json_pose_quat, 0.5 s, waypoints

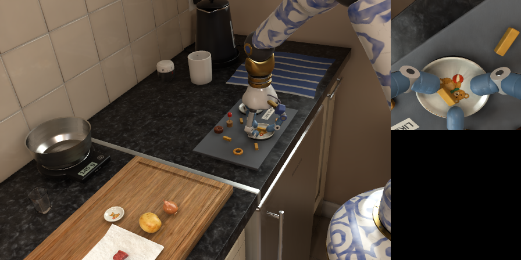R 370 -315 16, 0 0 -100, 100 7 0, 34, tips 0 -26 133, 21 12 132, -22 12 133. Base. Camera 361 619 659, 16 -81 -56, -99 -14 -9
{"arm": {"position": [0.370, -0.315, 0.016], "rotation": [0.001, -0.681, -0.732, -0.003], "gripper": 0.034, "thumb": [0.000, -0.026, 0.133], "index": [0.021, 0.012, 0.132], "middle": [-0.022, 0.012, 0.133]}, "base": [0.000, 0.000, 0.000]}

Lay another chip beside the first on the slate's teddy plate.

{"arm": {"position": [0.373, -0.314, 0.031], "rotation": [0.001, -0.699, -0.715, -0.003], "gripper": 0.035, "thumb": [0.000, -0.025, 0.133], "index": [0.021, 0.013, 0.132]}}
